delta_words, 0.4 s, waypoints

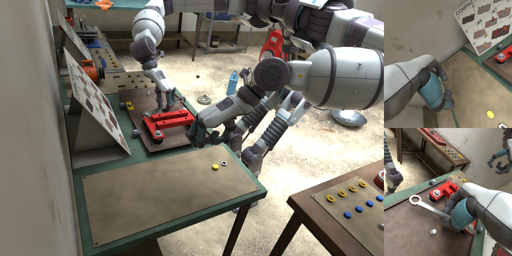R -60 549 936, 1 100 1, 72 0 -70, 14, tips 21 39 153, 33 73 153, 9 74 154. L 100 433 541, -1 100 0, 93 0 37, 16, tips 24 -33 133, 26 -84 135, 9 -54 93. Base. Camera 608, 7 57 82, 99 -12 0

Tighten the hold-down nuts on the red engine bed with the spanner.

R right 6 up 1 near 5 cw 2 close 14t504524492i499492498m499493497 L near 1 close 1t500500500i500500500m500500499 B500500500
